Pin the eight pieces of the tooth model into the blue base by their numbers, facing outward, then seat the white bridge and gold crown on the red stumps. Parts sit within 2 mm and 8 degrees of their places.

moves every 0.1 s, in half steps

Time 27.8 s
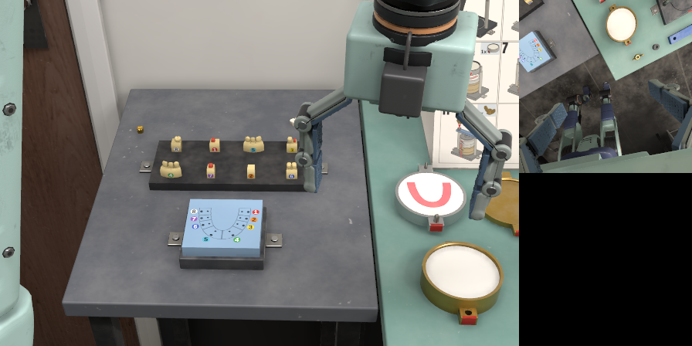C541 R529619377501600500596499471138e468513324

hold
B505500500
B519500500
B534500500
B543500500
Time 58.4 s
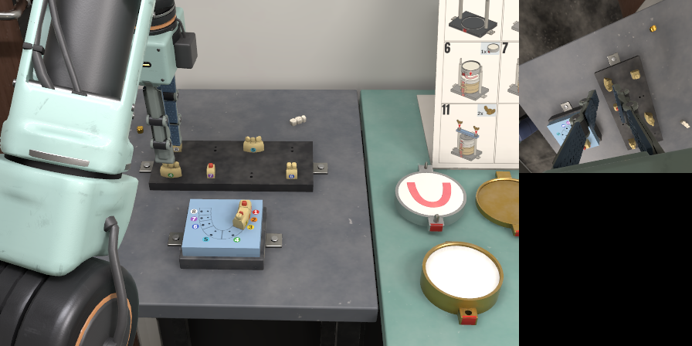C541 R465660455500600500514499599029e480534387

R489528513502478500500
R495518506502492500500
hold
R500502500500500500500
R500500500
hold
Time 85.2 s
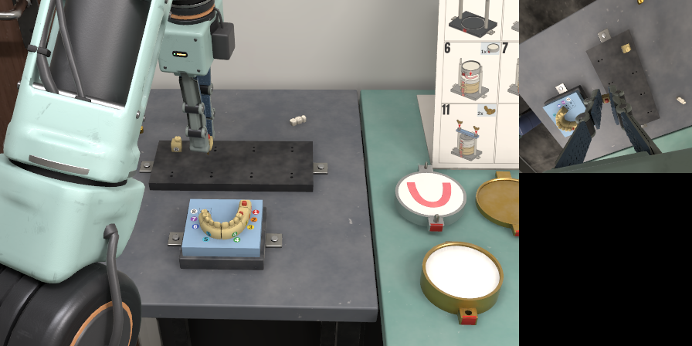C541 R478654452501600501523499597015e485532381

R500500462500556500500
R502502458498562500500
R502500460498562500500
R502500460500562500500
R500500460500564500500
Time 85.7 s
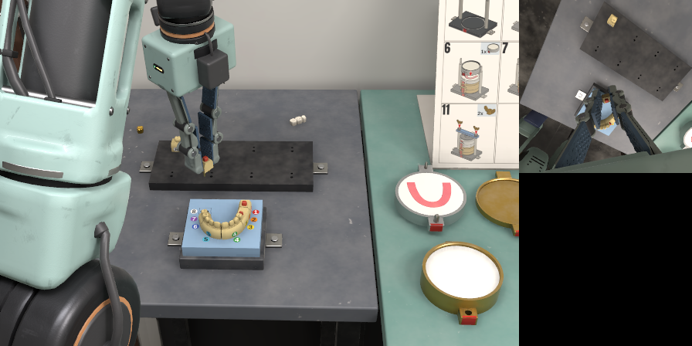C541 R478654440501600501576499564015e479526375

R500500460498562500500
R500500460498560500500
R502500462500558500500
R501504468500548500500
R502510478498536500500
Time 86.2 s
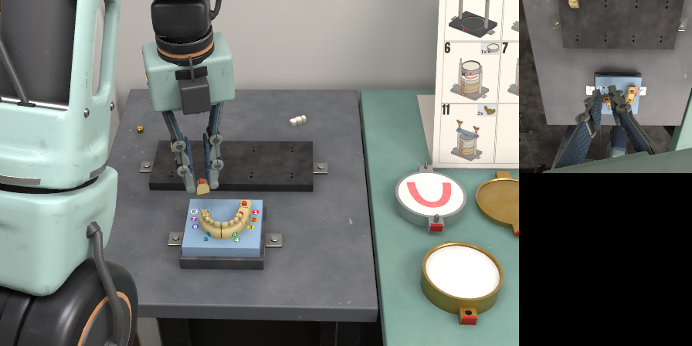C541 R478655430501600501598499518015e474521370

R501520488498520500500
R501528494500508500500
R500526498
R500518500
R500508500
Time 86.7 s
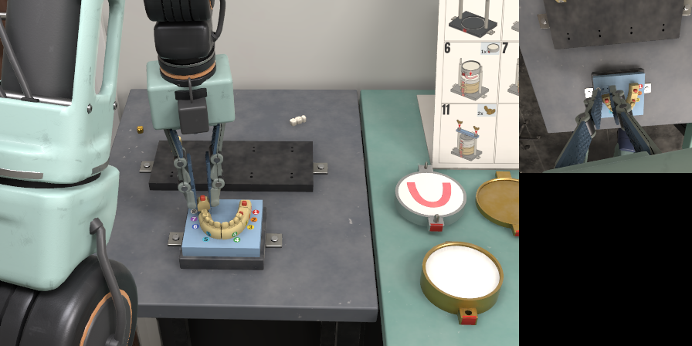C541 R479661429501600500599499512015e474523373

hold
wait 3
R500502498
R500504496
R500504496
R500504498
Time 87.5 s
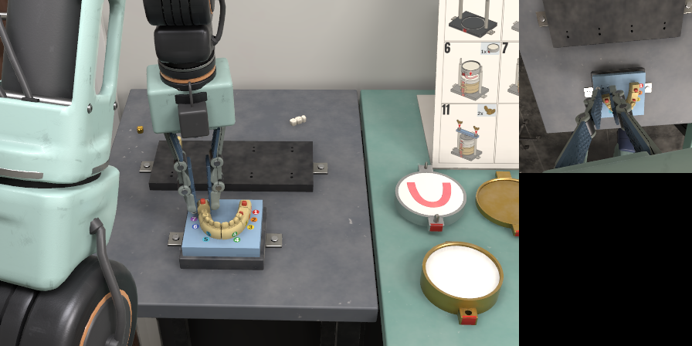C541 R479661429501600500599499512015e474523373

R500506500
R500506502
R500508502
R500508500
R500508500
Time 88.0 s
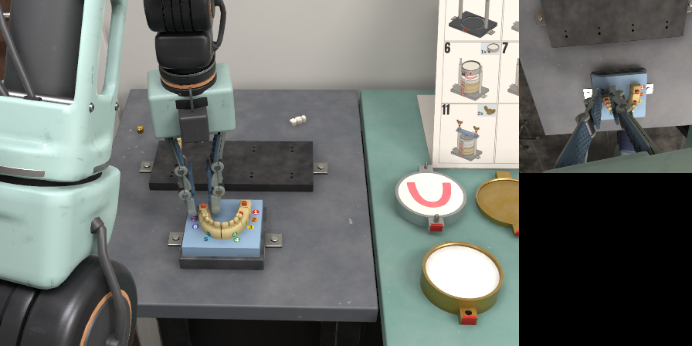C541 R479663429501600500599499512015e474524375

R500508500
hold
R500502500
hold
hold
R500502500500502500510
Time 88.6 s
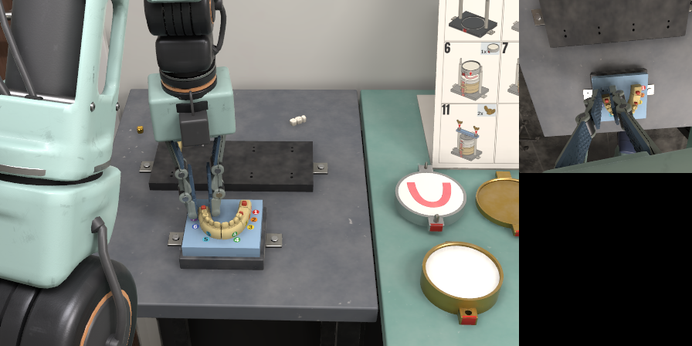C541 R479664429501600500599499512015e474525375

R500502500500502500506
R500502500500500500500
hold
R500492500
R500482500
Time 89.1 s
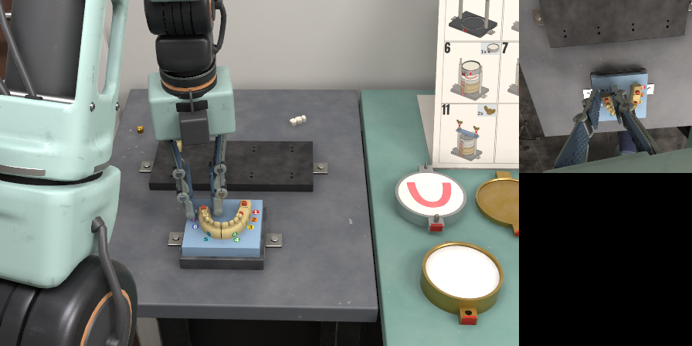C541 R479664429501600500599499511021e474524375

R500470502500498500500
R500458504
R495462512500490500507
R491480525500476500500
R485496545500458500500
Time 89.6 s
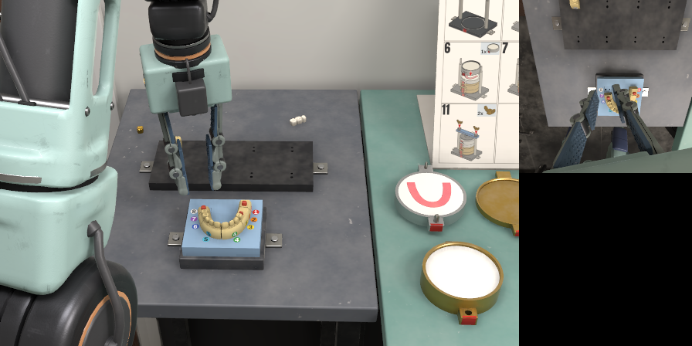C541 R477656433501600501597499525028e473522371

R480500560500442500500
R477500570500434500500
R474500574500430500500
R474502576500430500500
R474500578500428502500
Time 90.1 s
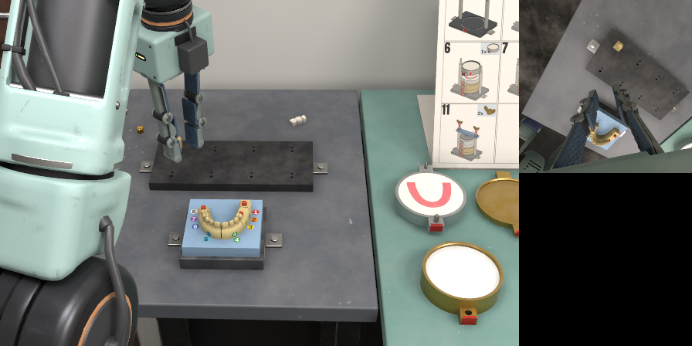C541 R471656453501600500562499578028e477530383

R474504578502428502500
R476510574502430500500
R477520564502438500500
R483532549502454500500
R489532533502468500500
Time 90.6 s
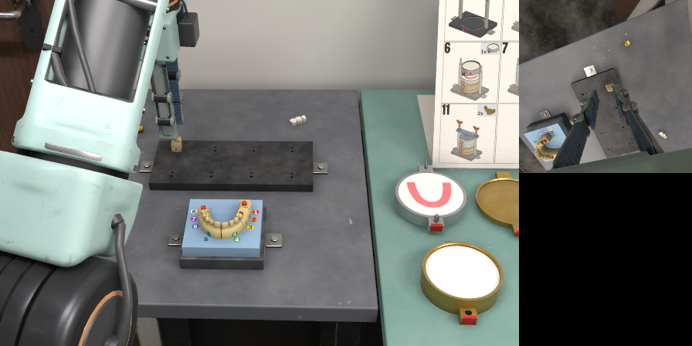C541 R465661470500600500512500599028e481544396

R494524517502484500500
R497514506
R500504500502498500500
hold
hold
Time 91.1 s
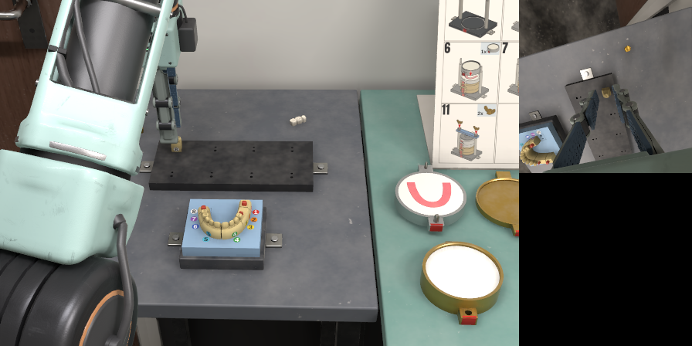C541 R465663471500600501506499600028e481547398

R500500500
R500508500
R500518500
R500526500
R500526500
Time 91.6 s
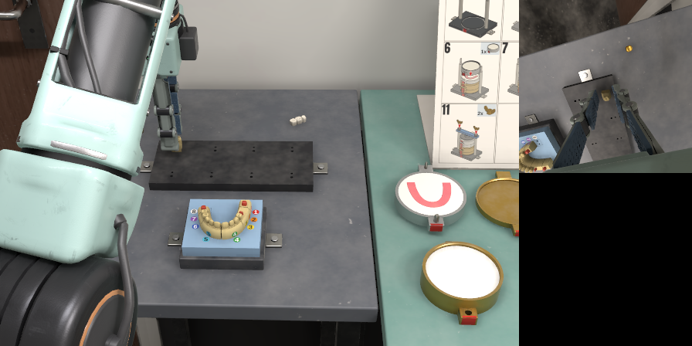C541 R465668471500600501506499600028e481548399

R500520500
R500512500
hold
hold
R500500500500500500481
hold
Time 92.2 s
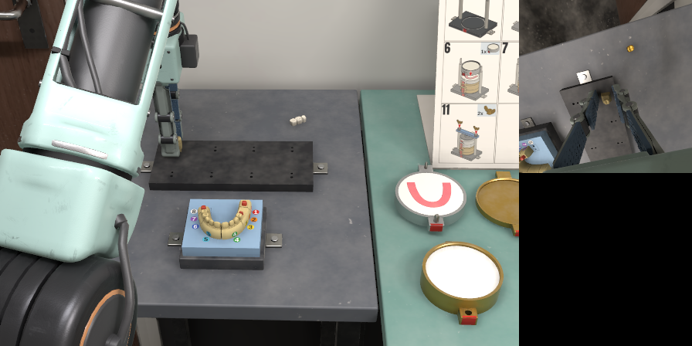C541 R465670471500600501507499600028e481550400

hold
hold
hold
hold
R500500500500500500493
hold
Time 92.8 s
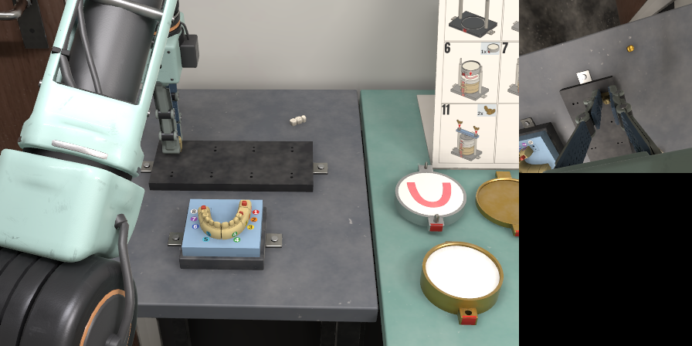C541 R465670471500600501507499600015e481550400

hold
hold
hold
R500488500
R500472500
R500448498500502500500
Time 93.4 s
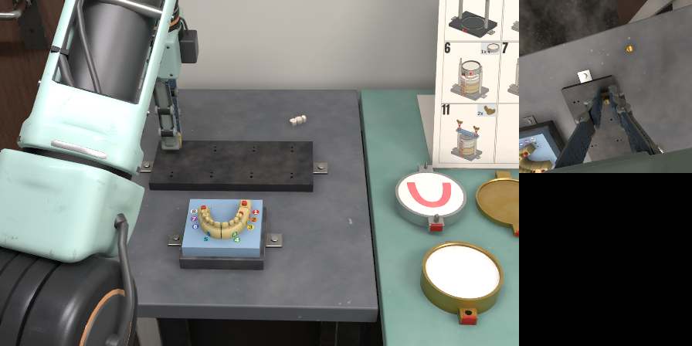C541 R465667471500600501506499600015e481548399

R502434498500504500500
R505442490500512500500
R508462479498522500500
R514482463498540500500
R517494453500554500500
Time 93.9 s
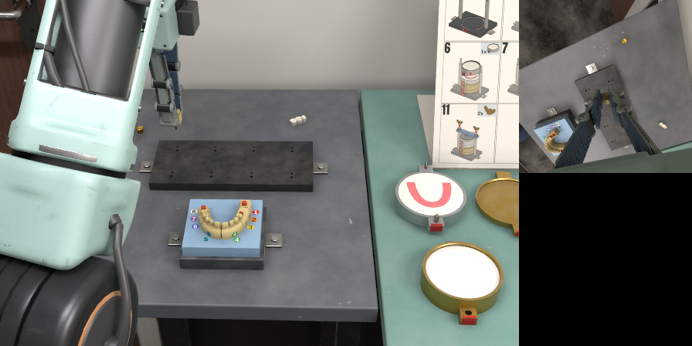C541 R467655466500600501525499597015e480539392

R520498446500562500500
R520500440498566500500
R522500438498568500500
R522500438498568500500
R522500438498570500500
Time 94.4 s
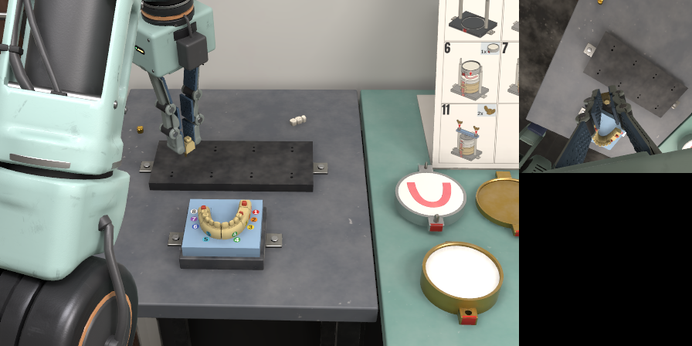C541 R472654450500600501577499564015e476529381

R522500440498570500500
R522500442500566500500
R522500444500562500500
R517504451498552500500
R511510467498538500500
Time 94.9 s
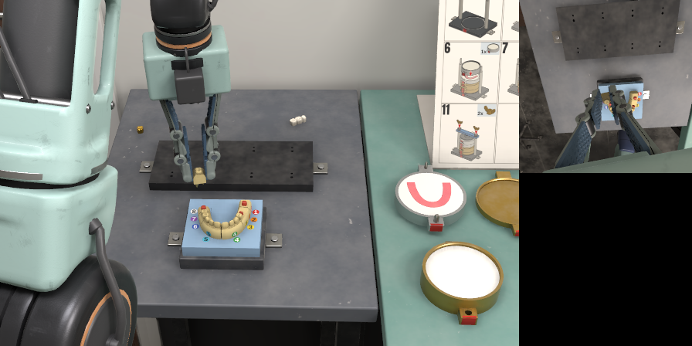C541 R478655435500600501600500509015e473523372

R508520481498524500500
R505528492
R500526498500502500500
R500518500
R500508500
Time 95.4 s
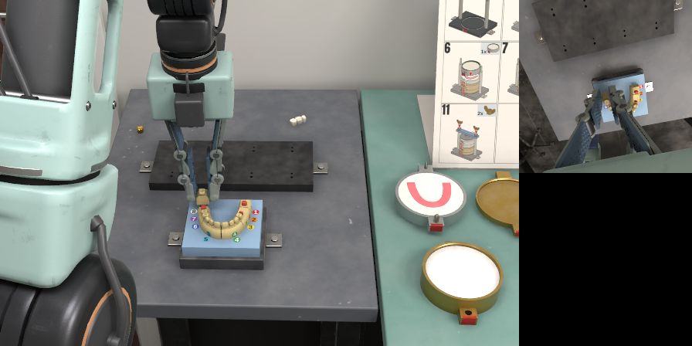C541 R479660432500600500600500498015e473524375

hold
R500500500
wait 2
R500500498
R500502496
R500504498
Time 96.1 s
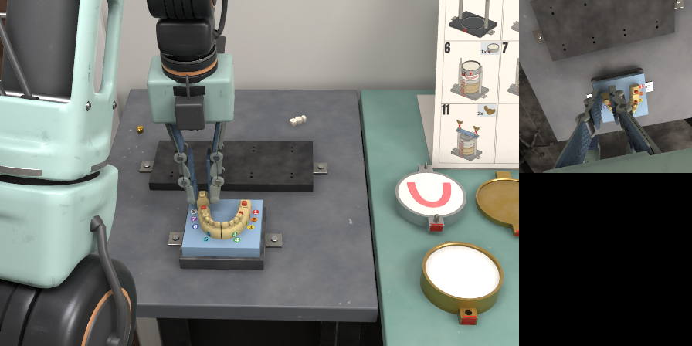C541 R479661432500600500600500498015e473524375

R500504500
R500504500
R500506500
R500508498
R500508500
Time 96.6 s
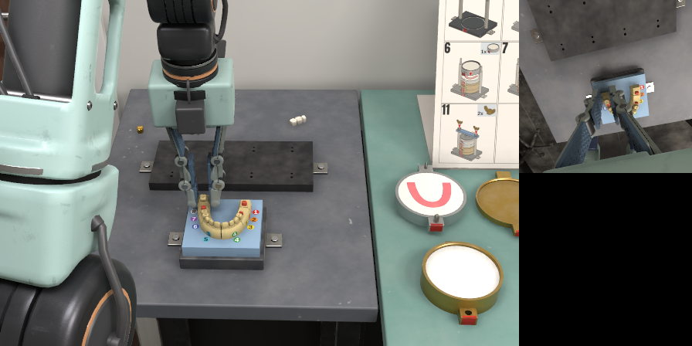C541 R479662432500600500600500498015e473525376

R500508500
R500508500
R500508500
hold
hold
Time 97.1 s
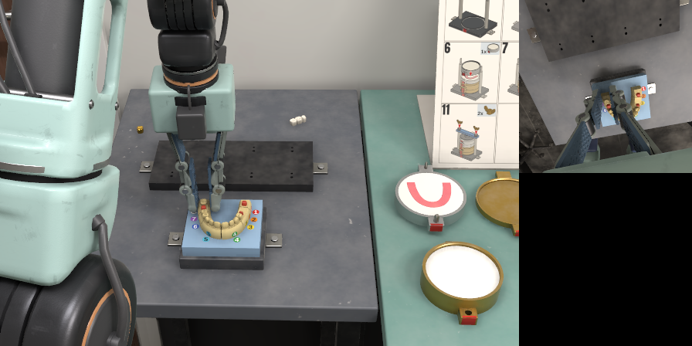C541 R479664432500600500600500498015e474526377

R500502500500500500510
R500502500500500500506
hold
hold
R500498500
R500488500
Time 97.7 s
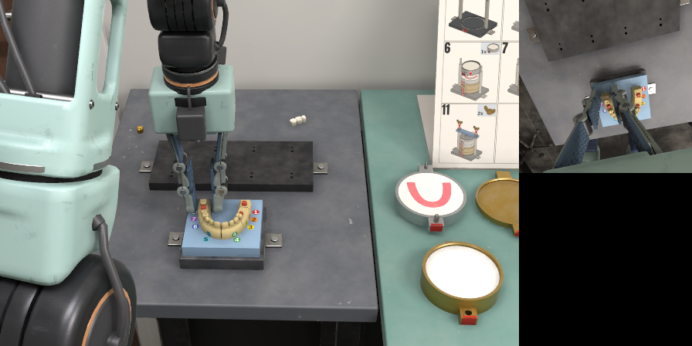C541 R479665432500600500600500498021e474526377

R500474500
R500462502500498500500
R504460504500494500500
R510470517500484500500
R517488532500470500500
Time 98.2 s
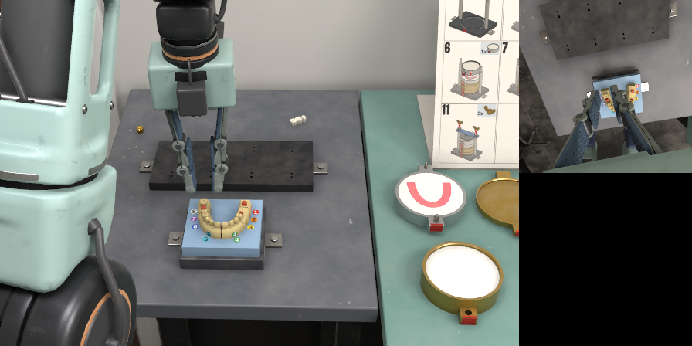C541 R479656432500600501600500502021e473523372

R525498547500454500500
R534502558500442500500
R538500564500436500500
R537500566500434500500
R539500566500432500500
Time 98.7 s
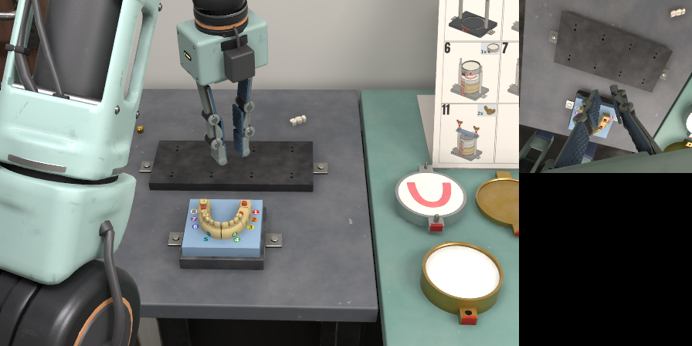C541 R489655448500600500584500555021e483530381

R541502567502432500500
R539502566502432500500
R537500568502432500500
R537500570502432500500
R539502566502432500500
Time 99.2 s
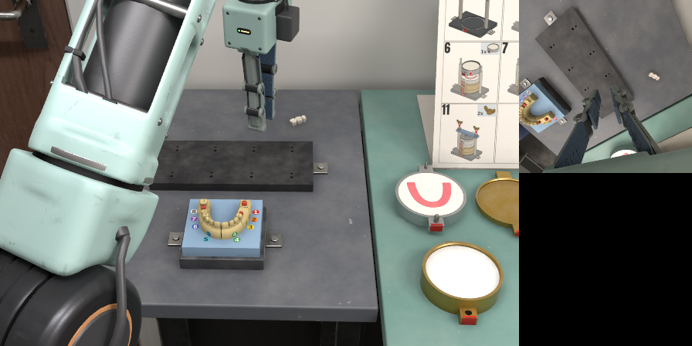C541 R499656465500600500540500592021e494544390

R537502566502432498500
R539506566502432498500
R536518564502434500500
R536532562502438500500
R529544551502450500500
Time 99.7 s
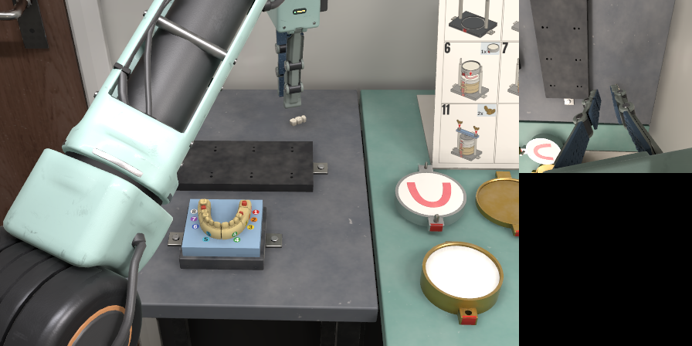C541 R511659484500600500472500596021e500564401

R520546536502464498500
R512536523502478498500
R505520513502490498500
R502510504
hold
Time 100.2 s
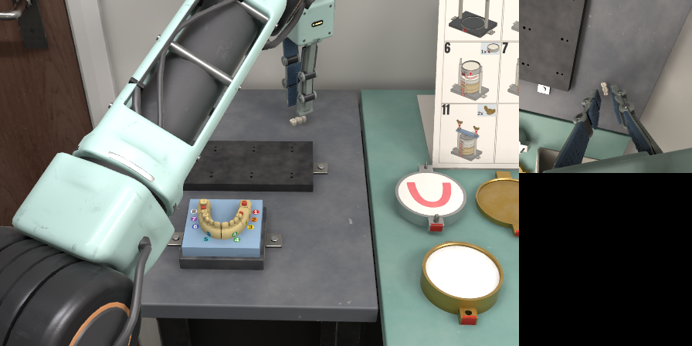C541 R514667490500600500454500589021e499575406

R500500500
hold
hold
R498512500
R498522498
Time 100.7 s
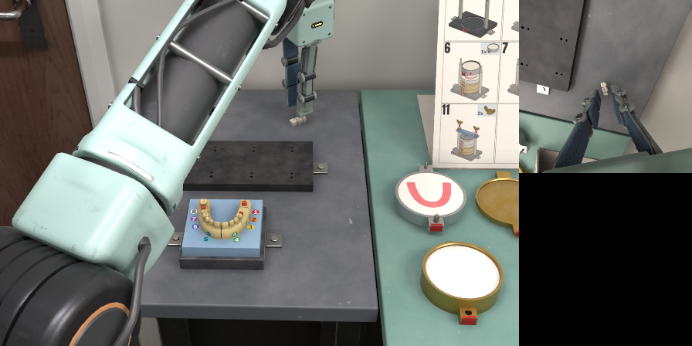C541 R514668490501600501454499589021e499575406

R498526498
R500522500
R500516500
hold
R500502500
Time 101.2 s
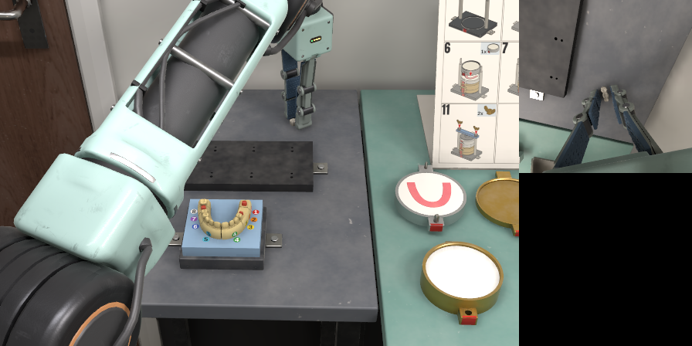C541 R513673490501600501454499589021e500578406

R500500500500500500486
hold
hold
hold
hold
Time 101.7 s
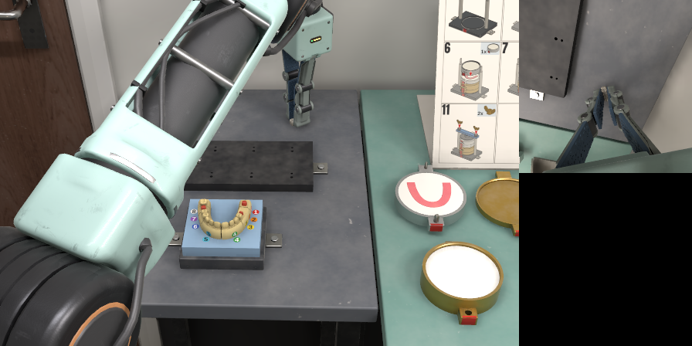C541 R513673490501600501454499589010e500578406

hold
R500500500500500500496
hold
hold
hold
hold
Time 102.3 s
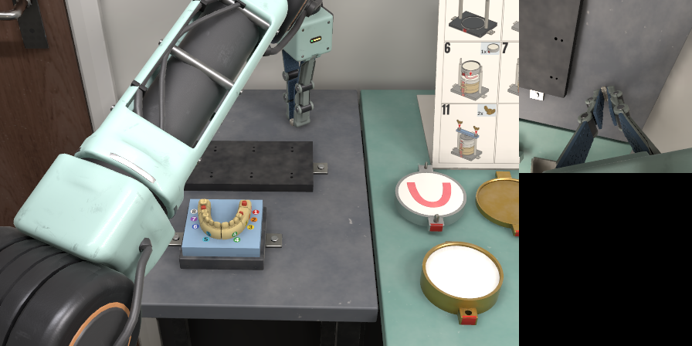C541 R513673490501600501454499589010e500578406

R500488500500500500504
R500470500
R500446500
R500430498500502502500
R497432490500512502500
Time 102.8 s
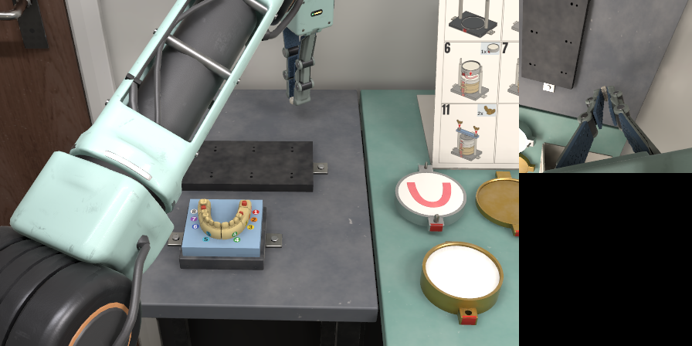C541 R513661489500600501456499590010e499572405

R492446477500522500500
R488468461500538500500e511440469
R483486448498552500500
R480498438498562500500
R476500435498566500500
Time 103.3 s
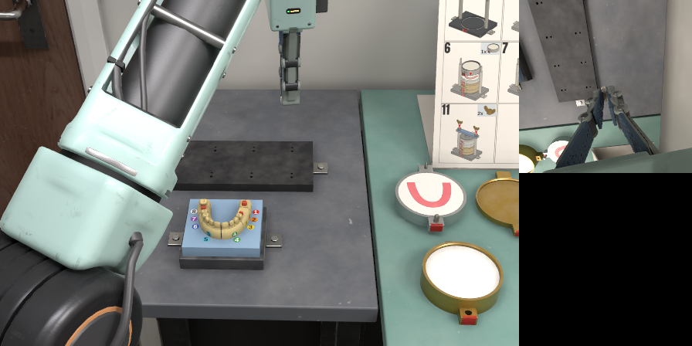C541 R510655478501600501493499600010e500555395

R479500433498568500500
R479500433500568502500
R479500433500568502500
R479498433498568502500
R477500433498568500500
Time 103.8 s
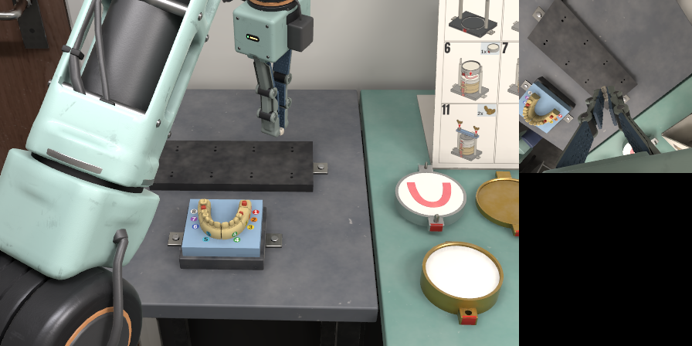C541 R503655460500600501554499584010e494539385

R479500433498566500500
R478498435498566502500
R478498435498568502500
R479500433498568500500
R476500435498566500500
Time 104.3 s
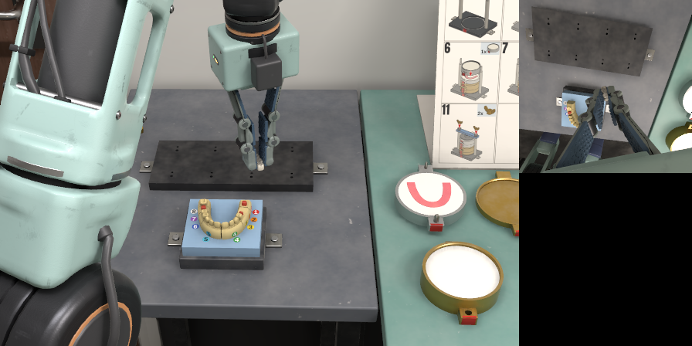C541 R496655440501600501596499529010e485528376

R478500437500566500500
R482500440500562500500
R483500450498550500500
R488502463498538500500
R494510481498522500500
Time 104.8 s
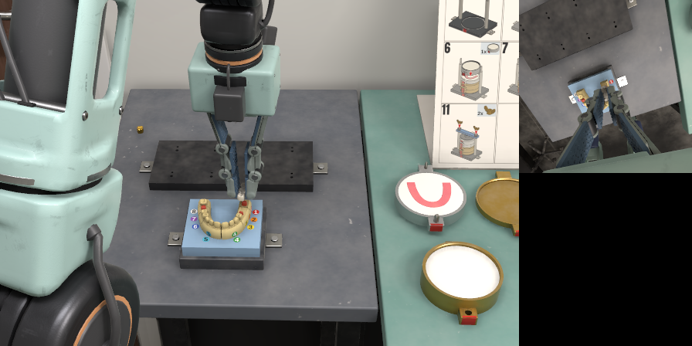C541 R492656427501600501598499482010e477521369

R499516492
R498516498500502502500
R498512500
R500506500
hold
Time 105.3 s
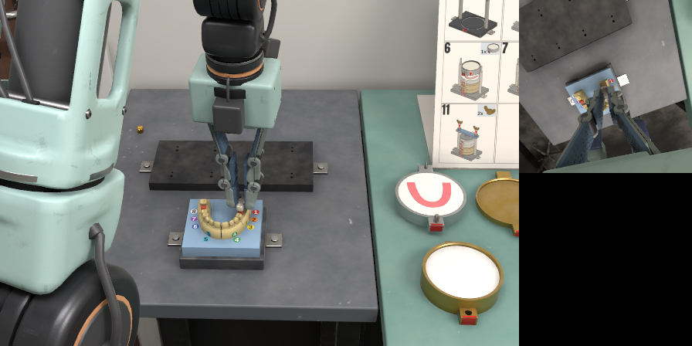C541 R492659426500600500598500480010e478522371

R500500500
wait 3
R500502500
R500504500
R500504500
R500504500
R500504500
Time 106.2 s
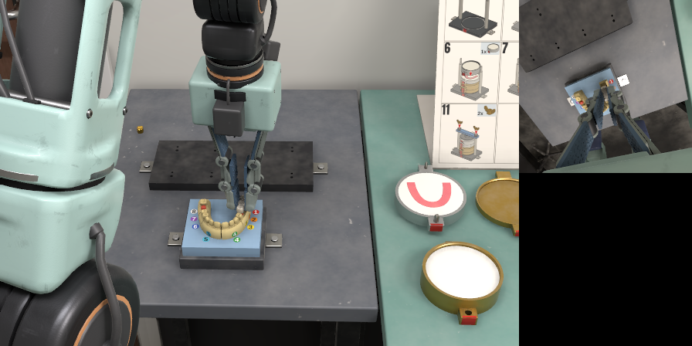C541 R492660426500600500598500480010e478523371

R500504500
R500506500
R500506500
R500506500
hold
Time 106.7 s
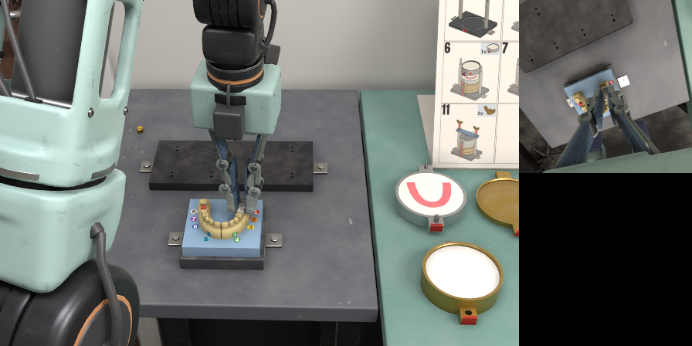C541 R492661426500600500598500480010e478523372

R500500500
hold
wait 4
R500500500500500500510
R500500500500500500507
hold
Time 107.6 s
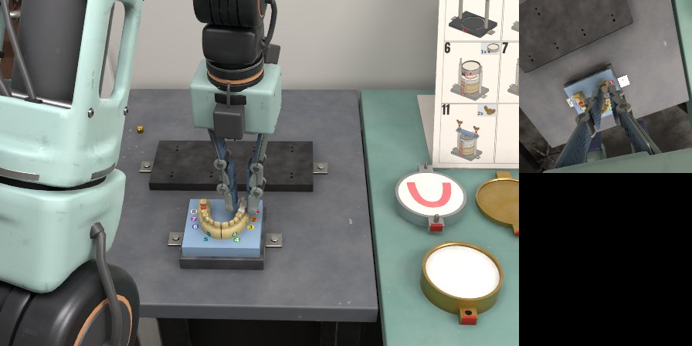C541 R492661426500600500598500480020e478523372

hold
R500498500
R500490500
R500480500
R498476504
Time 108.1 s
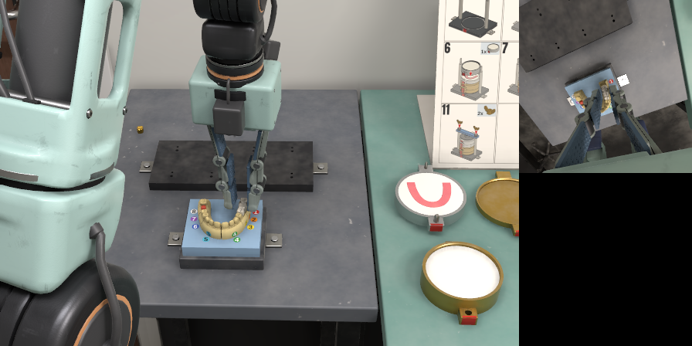C541 R492659426500600500598500480017e478522370

R495478510500504500504
R483488524500516500500
R469498543500526500500
R455502564498538500500
R445500581500548500500
